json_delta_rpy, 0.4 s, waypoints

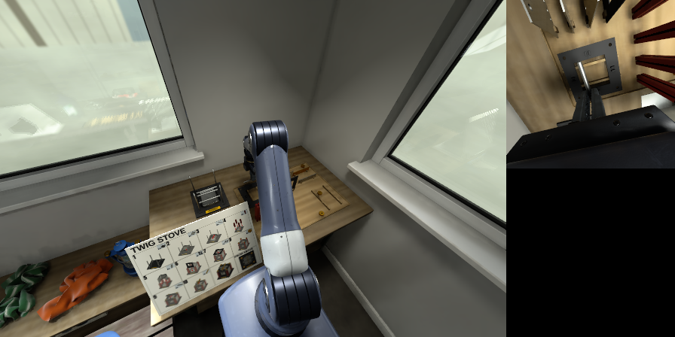R 590 -155 141, -6 0 -100, -100 -4 6, 7. Base. Camera 16 117 813, 66 -31 -69, -43 -90 0

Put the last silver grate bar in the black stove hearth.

{"arm": {"position": {"x": 37.4, "y": 142.0, "z": -22.6}, "rotation": {"roll": -0.1, "pitch": 1.2, "yaw": -1.7}, "grip": 0.00}}
